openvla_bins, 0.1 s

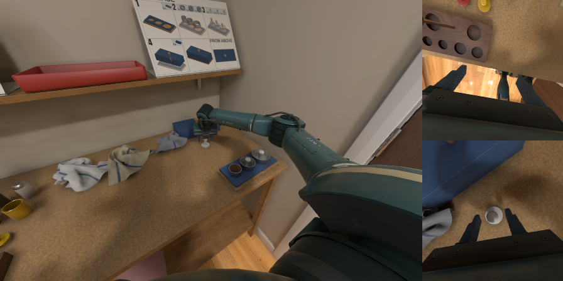R -31 -8 755, -5 49 87, 99 -6 8, 54. L -460 184 194, 0 81 58, 85 -30 43, 110. Base. Head -32 36. Camera 520, 0 -81 -58

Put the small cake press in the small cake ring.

128 128 128 128 128 128 118 128 128 128 128 128 128 255 128 128 128 128 128
